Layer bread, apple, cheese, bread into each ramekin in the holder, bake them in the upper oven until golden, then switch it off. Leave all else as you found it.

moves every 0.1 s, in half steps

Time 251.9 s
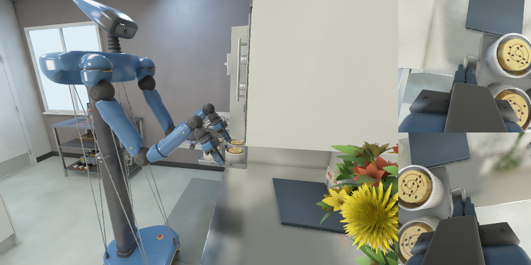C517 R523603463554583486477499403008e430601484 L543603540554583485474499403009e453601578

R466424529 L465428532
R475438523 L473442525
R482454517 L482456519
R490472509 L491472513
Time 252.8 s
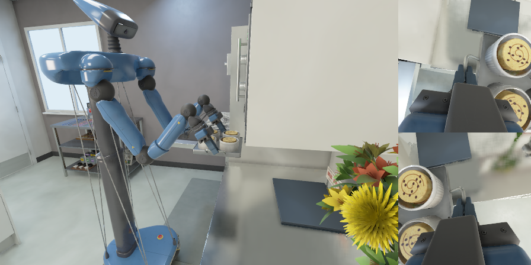C517 R518593468554583487476500403008e432600485 L537592544554583485474500403009e455601578

B489512500
B482519500
B477525500
B473529500
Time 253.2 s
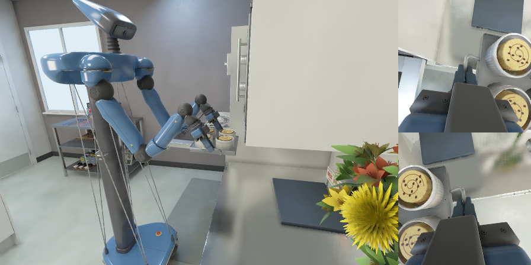C517 R512593478554583487476500403008e427600494 L531592554554583485474500403009e450601587

B469533500
R499490504 B466535499
B465537499
B465538499
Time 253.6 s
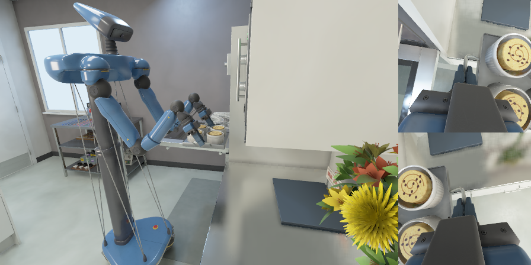C517 R501593497554583486476500403008e417600513 L520592574554583485474499403009e440601605

B465538500
B465537500
B467534500
B470531500
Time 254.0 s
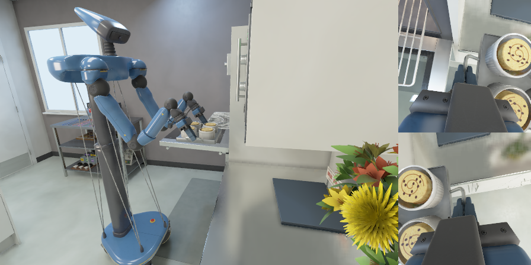C517 R490592517554583486476499403008e406600532 L510592593554583485474499403009e429601625

B475527500
B479523499
B485517499
B490510500
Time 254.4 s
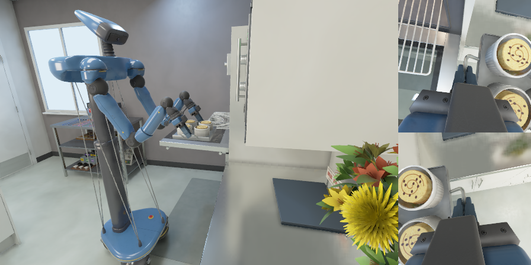C517 R484592528554583486476500403008e399600544 L503592604554583485474499403009e422600637

B496504501
B500505504
B502514509
B502526517
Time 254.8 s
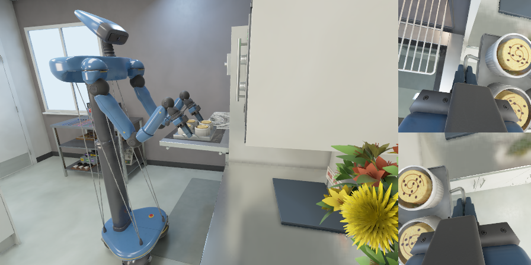C517 R486593532555583488478500402008e400600548 L504592608555583487476500403009e422600642

B503536524
B503545531
B503553536
B503558540
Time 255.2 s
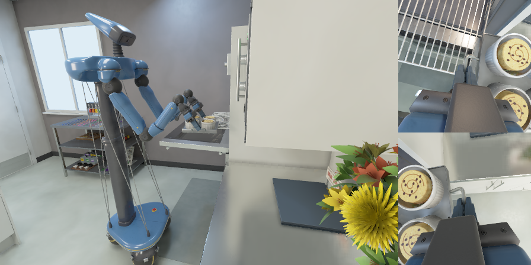C517 R500592568555583493488499401008e411600571 L510592646556583491486499401009e424601666

B504560541
B505561541
B505562541
B506561541
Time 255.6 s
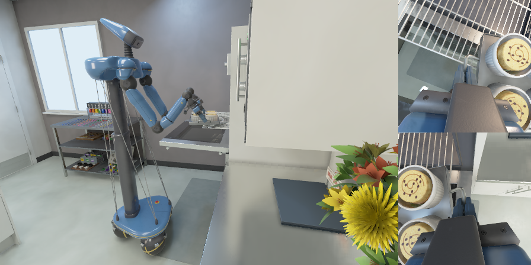C517 R511591619556583499501498400008e422600603 L511593697557582497499497400009e424600699

B505553537
B503545532
B502536526
B501528521
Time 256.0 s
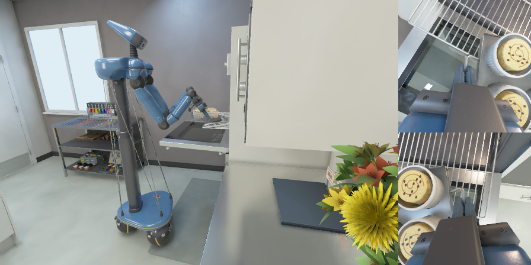C517 R517593646556583505510500400008e428601629 L510592724556583504508499400009e422600724

B500519515
B499509508
hold
hold
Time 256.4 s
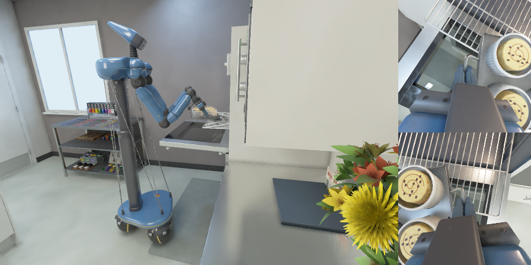C517 R516592656556583506512499401008e429601636 L507592734556582504510498401009e420600731

hold
hold
hold
hold
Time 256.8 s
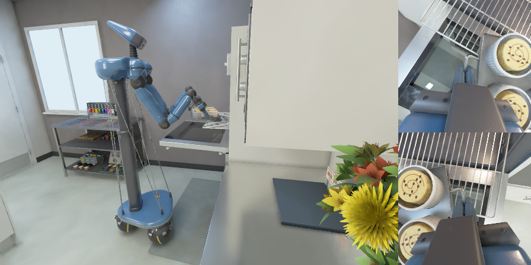C517 R516592652556583507512500401008e429601635 L508592730556583505510500400009e420600730

hold
hold
hold
R511498489502504500500 L521494490502504500500
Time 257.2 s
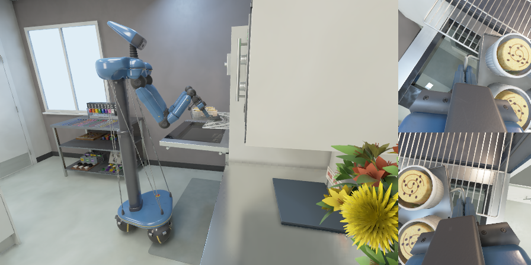C517 R516592654556583506512500401008e429601636 L508592732556583505509499400009e420600731

R523498490500508500500 L545496491500508500500
R541500496500512500500 L571498498500510500500
R552502504500512498500 L588500501500512498500
R562502505500514498500 L600502503500514498500
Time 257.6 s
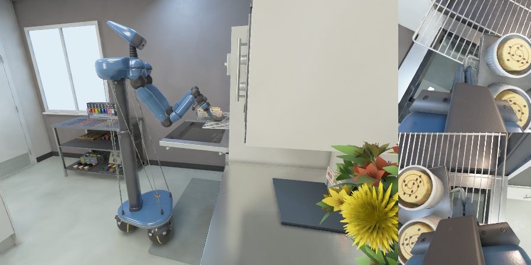C517 R524593652556583502504500400008e434598637 L522593731556583501502500400009e429594732

R564502505500516500500 L607502499500514500500
R566504501500516500500 L611502496500516500500
R564504501500516498500 L612502492498516498500
R560506502500516498500 L606504491498516498500
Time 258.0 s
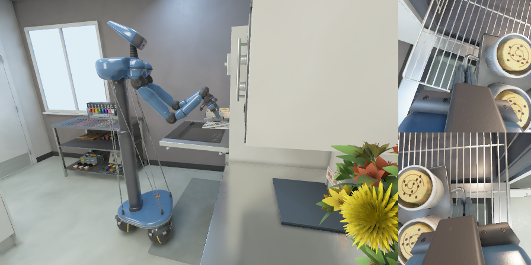C517 R539595653555583495492500400008e443592639 L546595732556583494490499401009e443582733

R552506506500516498500 L595504492500516498500
R539508508500514498500 L581504493500514498500
R525508509500514498500 L565506493498512498500
R507508507500512498500 L541506492498512500500
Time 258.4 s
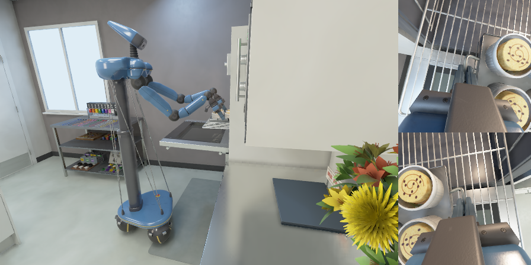C517 R549599654555583488480500402008e448587641 L566599731555582487478499402009e455566735

R493506505500510500500 L521504490498508500500
R490506503 L507504491500504500500
L503504490500502500500
hold
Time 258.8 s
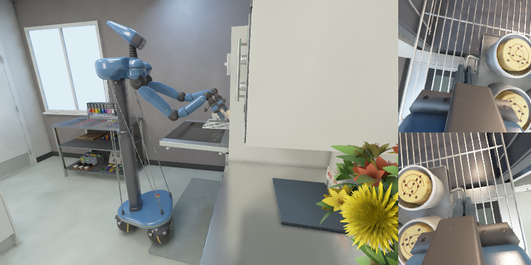C517 R548599655555582487477499403008e448587642 L566599731555582486475500403009e458561735

hold
R502512502500500500530 L507510493500500500530
hold
hold
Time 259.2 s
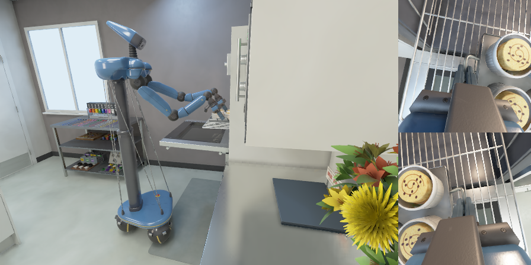C517 R548599655555582487477500403008e448587642 L566599731555582486475500403016e458561735

hold
hold
hold
hold
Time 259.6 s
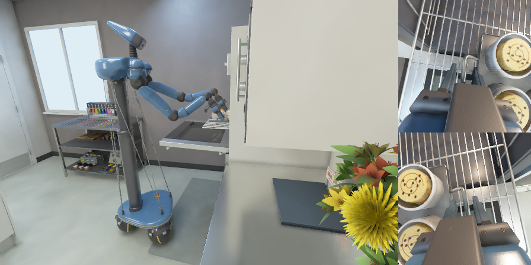C517 R548600655555582487477500403038e448587642 L567599730555582486475500403039e458561735

hold
R502500496 L506496497
R502492496 L508482497
R504484498 L506460503498500502500
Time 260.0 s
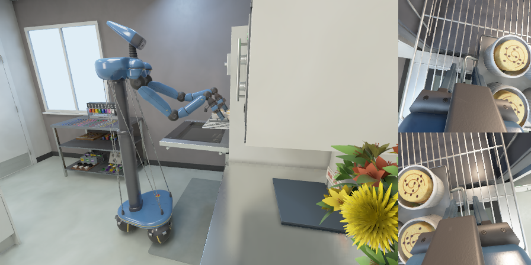C517 R548598655555582487477500403038e448587642 L566596730555582485475500403039e458561735

R504478498 L501436512495498506500
R504466498 L486448537491496511500
R502454498500502500500 L466488569482494520500
R494456501500504496500 L452526589473492525500
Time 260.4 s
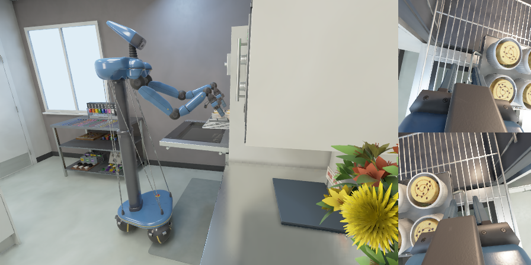C517 R547589655556582486476500403038e451584643 L560588741547586479479487403039e459558741

R481470504499508490500 L446544595471492525500
R467488505498512484500 L442550590471492525500
R458498501498516478500 L441550584469492523500
R450508499499516476500 L437548580468492519500
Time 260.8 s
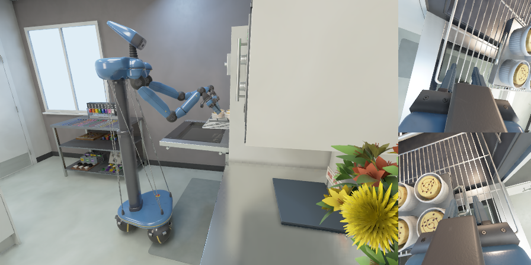C517 R539586656565573480467503406038e444590645 L547598761534586461490462408039e455562756

R448520498497514475500 L434544575468490517500
R448530500495512475496 L432544575468488517500
R446534500495510475500 L432542575466488514500
R446532500493506475491 L430542575465488510503
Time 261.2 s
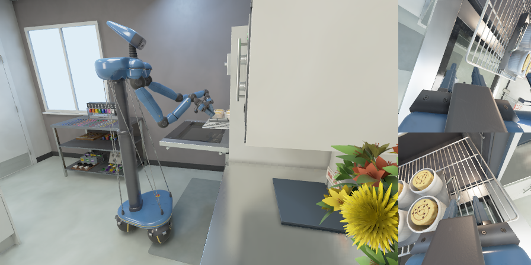C517 R526591656576559472460507409036e426601644 L531607778529577443502440420039e447567769

R445530502492504477500 L428540575465486508500
R446532500492502479494 L426538572465484506500
R446532498490500481500 L426536571467482505500
R446532498490500483494 L426538569470480501500
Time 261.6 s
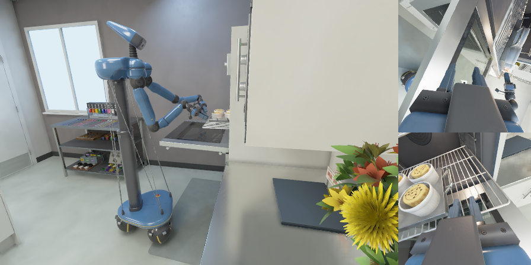C517 R515596657583546468460507408024e407608639 L516614793534563430513423437042e436572781

R446534498492498483500 L424538568472478499500
R446534496490494485500 L423542566474476497503
R446534496490490485500 L425546562478474496500
R452534495490488485496 L425552560487474495500
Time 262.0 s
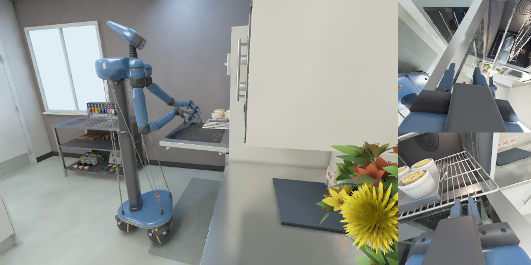C517 R500604657590531469466504406014e390611629 L497624810551546427521411459045e422578788

R463532492489488487500 L426560556492474495500
R485528488491488489500 L428570551500476498500
R512524485493490491500 L429578543506476499500
R528520485494492495500 L430582535510478499503
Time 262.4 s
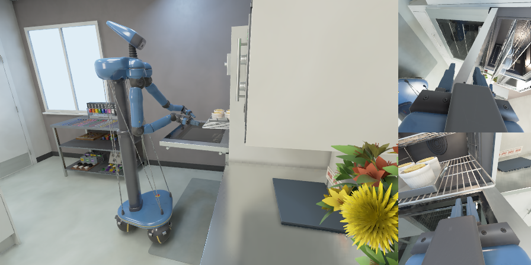C517 R498608655594522475474501403014e380610622 L480640822565544438525411463045e409585790

R529514489496494498500 L427588522514482501500
R525510491498496498500 L425586502512486501500
R523506490 L424582480508488501500
R519504494 L426570456498492496500
